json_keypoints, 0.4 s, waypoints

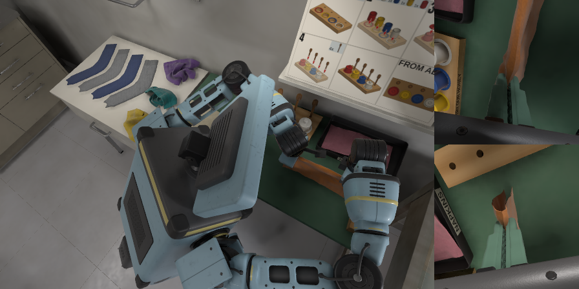R 570 -183 950, 4 2 -100, -86 -50 -5, 2. L 471 -24 949, 28 16 -95, -82 -47 -32, 2. Base. Camera 148 -361 1813, 9 51 -85, 90 -41 -15
{"right": {"points": [564.6, -184.5, 1070.2, 579.2, -177.1, 950.8, 560.4, -188.1, 949.8]}, "left": {"points": [437.6, -43.6, 1063.0, 461.9, -29.3, 945.9, 479.8, -19.0, 952.9]}, "base": [0.0, 0.0, 0.000]}

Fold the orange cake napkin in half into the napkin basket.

{"right": {"points": [564.3, -184.5, 1070.8, 578.2, -177.7, 951.3, 560.9, -187.8, 950.4]}, "left": {"points": [437.7, -43.8, 1063.1, 462.8, -28.9, 946.3, 479.2, -19.4, 952.7]}, "base": [-0.2, 0.1, 0.000]}
